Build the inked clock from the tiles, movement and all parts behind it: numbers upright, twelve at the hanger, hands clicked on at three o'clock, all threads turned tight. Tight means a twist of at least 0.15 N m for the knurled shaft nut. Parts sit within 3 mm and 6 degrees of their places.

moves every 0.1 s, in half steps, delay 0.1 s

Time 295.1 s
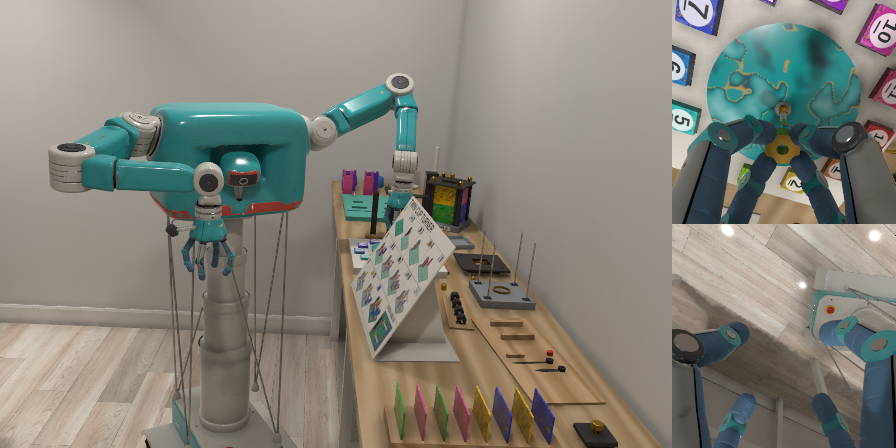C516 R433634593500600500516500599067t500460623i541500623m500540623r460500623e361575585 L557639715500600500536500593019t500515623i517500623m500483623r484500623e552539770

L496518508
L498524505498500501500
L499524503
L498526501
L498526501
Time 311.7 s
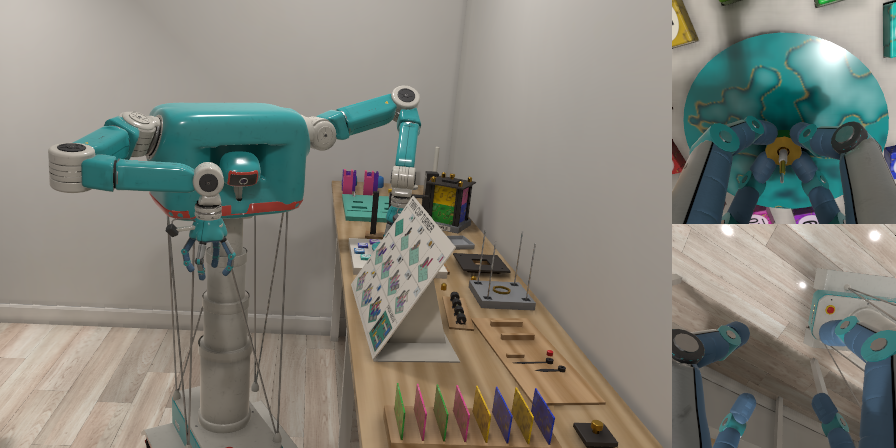C516 R433634593500600500516500599067t500460623i541500623m500540623r460500623e361575585 L556651715500600500407500464019t500515623i516500623m500483623r484500623e557549769

L500498500499620498500
L500498500497620499500t500493497i488500494m500512495r511500495
L500498500497618499500t500492496i486500493m500513494r513500494
L501498502499618498500t500493497i488500494m500512495r511500495
L501496502499620498500t500494498i490500496m500510496r509500496
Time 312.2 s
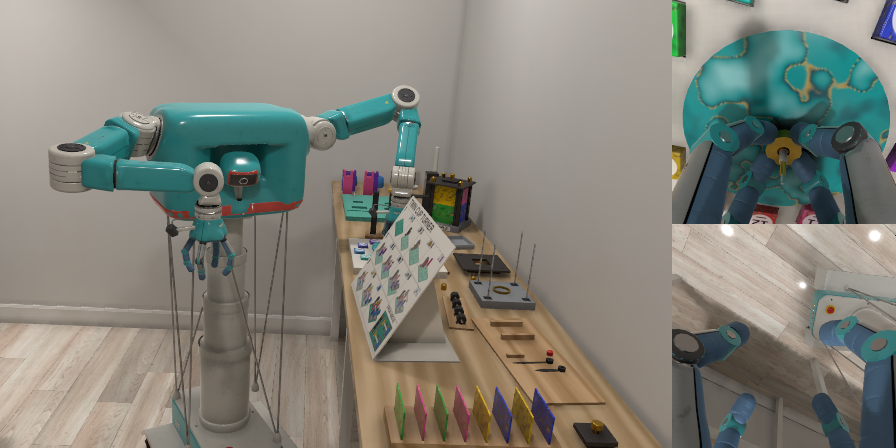C516 R433634593500600500516500599067t500460623i541500623m500540623r460500623e361575585 L556651715500600499419500558018t500515623i516500623m500484623r484500623e557549769

L500496500499620498500t500494497i490500495
L500498500499610498500
L500498500500570500500
L500496500500526500500
hold
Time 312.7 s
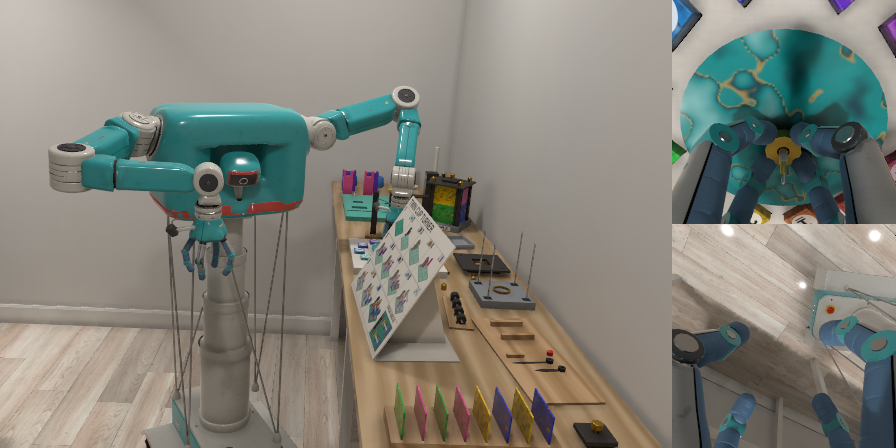C516 R433634593500600500516500599067t500460623i541500623m500540623r460500623e361575585 L556651715500600500492500600019t500515623i516500623m500483623r484500623e557549769

hold
L501498502500496500500t500496498i492500497m500508497r507500497
L501498502500484500500t500498499i497500499m500503499r502500499
L501498502500444500500t500501500i501500500m500499500r499500500
L500496500501404502500t500502500i502500500m500498500r498500500
